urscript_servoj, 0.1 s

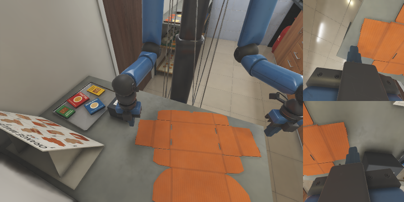R joints 13 2 101 0 -103 -11, 436 -300 82, 0 0 -100, -3 -100 0, 0. L joints 11 4 98 0 -102 -13, 456 290 82, 0 0 -100, -3 -100 0, 0. Torso joints 810. Base. Camera 791 -178 610, -68 -6 -73, -6 100 -2
servoj([0.2320, 0.0316, 1.7558, -0.0019, -1.7915, -0.2006]) # right
rq_move(255) # right
servoj([0.1966, 0.0745, 1.7052, 0.0023, -1.7769, -0.2311]) # left
rq_move(255) # left
set_torso([0.810])
set_base([0.000, 0.000, 0.0000])

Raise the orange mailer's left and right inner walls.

servoj([0.2326, 0.0255, 1.6868, -0.0020, -1.7171, -0.1923]) # right
servoj([0.1934, 0.0822, 1.6198, 0.0022, -1.6998, -0.2368]) # left
set_base([0.000, 0.000, -0.0004])
